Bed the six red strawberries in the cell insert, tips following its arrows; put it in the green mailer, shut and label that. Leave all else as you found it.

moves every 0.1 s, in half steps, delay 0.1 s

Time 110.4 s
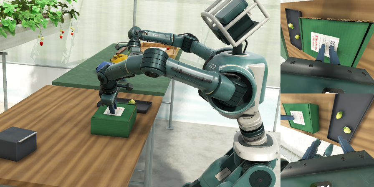C516 R497616731500589455483544588072e569579770 L478640657513587548477550416016e514566574

hold
L502476496500500500534
L506446485
L514428453
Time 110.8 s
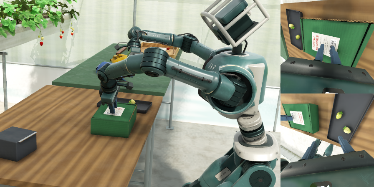C516 R497616731501589455483544588072e569579770 L478637656513587548477550416026e514565574

L524434418
L526438398e548488403
L526446398
L522458414
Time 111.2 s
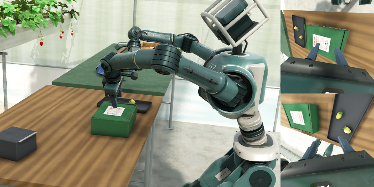C516 R497616731501589455483544588072e569579770 L482623639512587549477550417050e522560559

L518468436
L508482465
hold
L500500500
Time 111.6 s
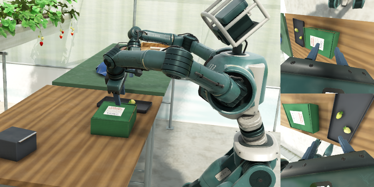C516 R497616731501589455483544588072e569579770 L485617628513586549477550417050e530560547

hold
hold
hold
hold
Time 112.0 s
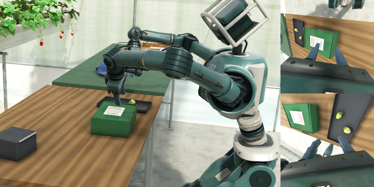C516 R497616731501589455483544588072e569579770 L485617628513587548477550416050e530560547

hold
hold
hold
hold
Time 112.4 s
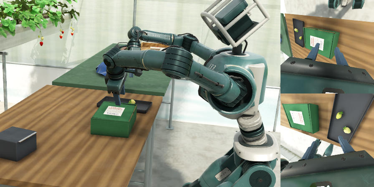C516 R497616731501589455483544588072e569579770 L485617628513587548477550416050e530560547

done
